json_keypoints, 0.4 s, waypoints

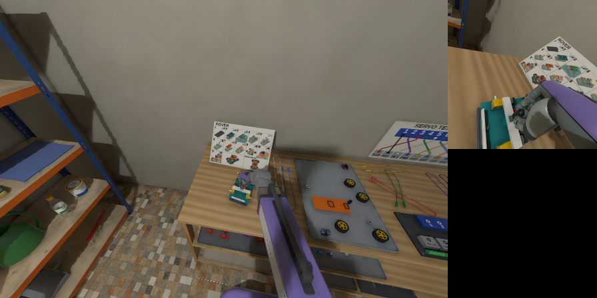R 630 177 903, 1 4 -100, 85 53 3, 7, tips 15 37 121, 23 61 122, 5 57 122, -8 28 65, -17 31 57. Base. Camera 39 186 1680, 75 13 -65, 17 -99 0
{"arm": {"points": [629.3, 172.2, 1023.1, 618.6, 169.8, 902.8, 641.4, 183.9, 903.5], "thumb": [15.1, 36.9, 121.2], "index": [22.9, 60.9, 122.5], "middle": [5.5, 56.6, 122.3], "ring": [-8.1, 28.3, 65.0], "little": [-16.9, 30.6, 56.7]}, "base": [0.0, 0.0, 0.000]}

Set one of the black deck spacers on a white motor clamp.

{"arm": {"points": [629.1, 172.6, 1012.5, 621.4, 172.1, 892.3, 638.4, 182.6, 892.8], "thumb": [15.1, 46.9, 117.2], "index": [21.7, 52.9, 120.4], "middle": [6.5, 52.6, 120.3], "ring": [-8.2, 28.5, 63.2], "little": [-16.4, 30.5, 57.5]}, "base": [-0.2, 0.2, 0.000]}
